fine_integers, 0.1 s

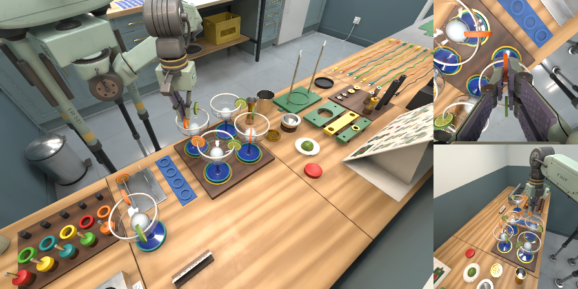R 605 46 231, 0 0 -100, -87 -49 0, 5. Base. Camera 986 -236 605, -46 49 -74, 76 64 -5
60537,4645,23143,27131,-15782,22,490,0,0,0

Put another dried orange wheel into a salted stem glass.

60457,4584,22943,27132,-15800,21,234,0,0,0
